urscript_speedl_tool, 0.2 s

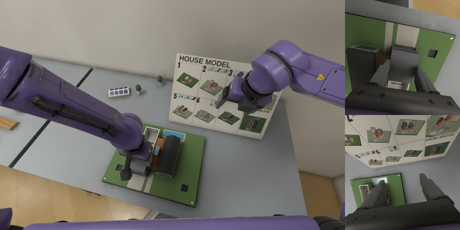R 190 393 306, -5 96 28, 97 11 -22, 80. L -115 559 196, 0 100 0, -97 0 25, 57. Base. Head -1 55. Camera 1435, 0 82 57, 100 0 0

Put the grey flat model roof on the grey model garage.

speedl(in_tool([0.000, 0.000, 0.000, 0.00, 0.00, 0.00]), a=5) # right
rq_move(37) # right
speedl(in_tool([0.000, 0.000, 0.002, 0.00, 0.00, 0.00]), a=5) # left
rq_move(127) # left
set_base([0.000, 0.000, 0.00])
set_head([0.00, 0.00])
